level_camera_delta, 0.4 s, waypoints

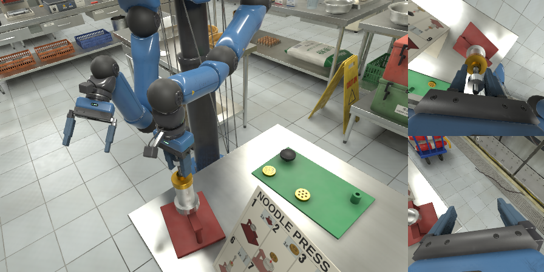R -356 444 535, -20 62 -76, -93 -35 -4, 94. L -111 511 495, 0 100 0, -79 0 61, 40. Base. Camera 780, -6 63 77, 100 9 0

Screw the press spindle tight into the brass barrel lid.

R500500500 L500499501500500500477 B500500500
